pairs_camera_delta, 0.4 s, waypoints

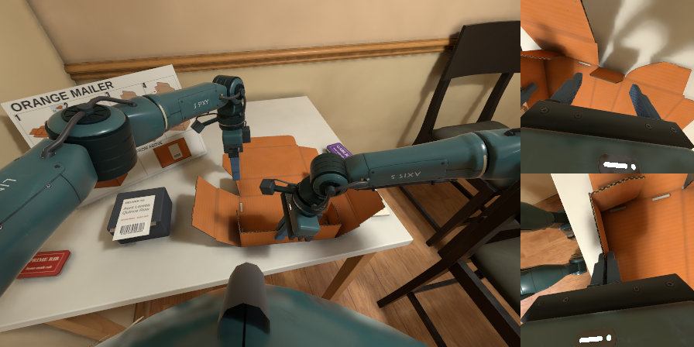R 46 141 522, -35 66 66, -9 -73 68, 3. L -68 -20 631, 3 83 56, -10 -56 82, 86. Base. Head -3 46. Camera 526, 0 -70 -72

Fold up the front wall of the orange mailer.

R: position x=+2 y=+8 z=+5 rotation rx=-1.3 ry=+1.0 rz=+0.2 grip=-2 | L: position x=+2 y=+29 z=+4 rotation rx=+0.4 ry=-0.4 rz=+0.1 grip=+3 | base forward=+0 left=+0 turn_left=+0.0
